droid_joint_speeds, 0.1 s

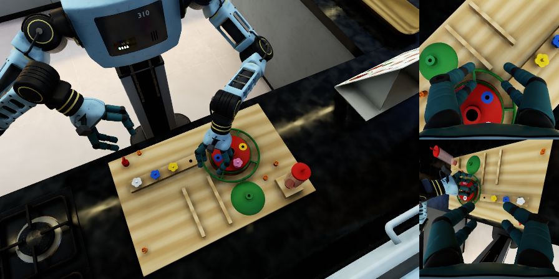R joints 47 56 -23 134 -94 90 -30, 416 -145 273, 36 47 -81, 13 -88 -45, 46, tips 19 -31 131, 19 31 131, -19 31 131, -19 -31 131. L joints 44 34 -50 107 -129 77 -84, 525 70 90, 36 -36 -86, -73 -68 -2, 47, tips 19 32 131, 19 -31 131, -19 -31 131, -19 31 131. Torso joints 795. Base. Camera 805 -77 880, -41 20 -89, 42 91 1

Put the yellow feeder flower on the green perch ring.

[-0.02, 0.01, 0.00, 0.01, -0.01, -0.01, 0.00, 0.58, 0.000, 0.000, 0.000, 0.000, 0.000, 0.000, 0.000, 0.000, 0.000, 0.000, 0.000, 0.000, 0.03, -0.48, -0.29, -0.03, -0.27, 0.10, 0.18, 0.58, 0.000, 0.000, 0.000, 0.000, 0.000, 0.000, 0.000, 0.000, 0.000, 0.000, 0.000, 0.000, 0.004, 0.000, 0.000, 0.00]
